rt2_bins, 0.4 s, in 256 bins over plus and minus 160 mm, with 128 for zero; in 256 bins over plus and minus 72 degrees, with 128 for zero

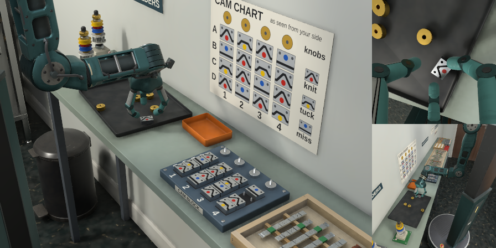R 248 285 45, -8 25 -97, 29 -92 -26, 47, tips 0 -31 152, 27 16 152, -28 16 152. Base. Camera 462 -976 729, -7 86 -50, 100 7 -1

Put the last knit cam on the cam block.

0 128 130 116 128 128 127 175 128 128 128 128 128 128 128 128 128 128 128 128
